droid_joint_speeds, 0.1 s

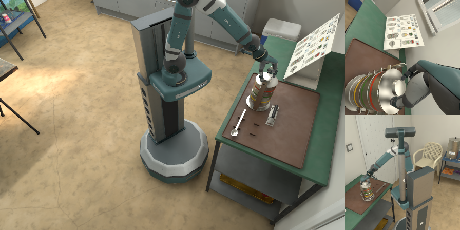R joints -53 4 129 5 -31, 350 375 1003, 33 -7 -94, 23 97 1, 35, tips 15 12 125, 15 82 126, 6 43 74. Torso joints 599. Base. Camera 844 -477 1841, -53 30 -79, 54 84 -4

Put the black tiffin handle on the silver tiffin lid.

[0.00, -0.12, -0.06, 0.18, 0.00, 0.63, 0.000, 0.000, 0.000, 0.000, 0.000, 0.000, 0.000, 0.000, 0.000, 0.000, 0.000, 0.000, 0.00]
